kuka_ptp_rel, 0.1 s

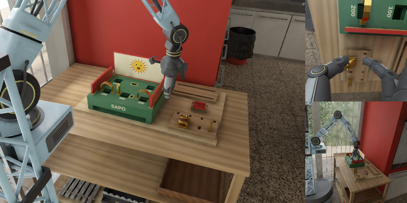R joints 21 35 -20 110 23 37 -51, 564 -372 184, 4 1 -100, 100 -9 4, 35, tips 0 -30 176, 30 125 157, 0 28 178, -30 124 157. Torso joints 576. Camera -403 -508 777, 81 18 -56, 24 -97 4

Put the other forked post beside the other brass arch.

PTP_REL {A1 2.01, A2 1.28, A3 0.04, A4 -1.89, A5 0.31, A6 0.77, A7 -1.78}
GRIP(35.5)
